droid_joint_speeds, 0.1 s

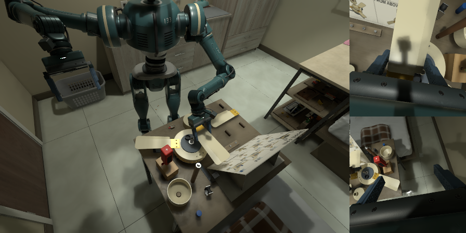R joints -17 108 32 121 -85 54 25, 473 -300 1237, 64 22 -74, 33 -94 1, 110. L joints 44 31 -59 99 -155 90 73, 525 172 925, 44 17 -88, 34 -94 -1, 75. Torso joints 495. Base. Camera 932 -88 1607, -62 16 -77, 21 98 4

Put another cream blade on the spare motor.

[0.02, 0.03, 0.03, -0.02, 0.05, 0.03, -0.02, 0.00, 0.45, -0.46, -0.22, -0.82, 0.17, -0.25, -0.16, 0.40, -0.018, 0.000, 0.000, 0.00]
